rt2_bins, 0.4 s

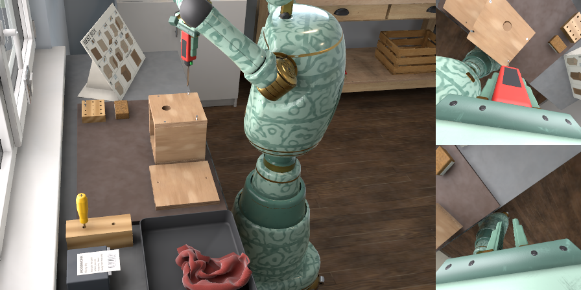R 424 -341 287, 2 2 -100, 0 -100 -2, 20. L 370 0 385, 0 0 -100, 76 -65 0, 42. Base. Camera 33 1634 1215, 10 -80 -59, -98 -17 6

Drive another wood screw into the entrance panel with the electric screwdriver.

0 128 128 128 128 128 128 208 126 126 122 128 128 126 181 128 128 128
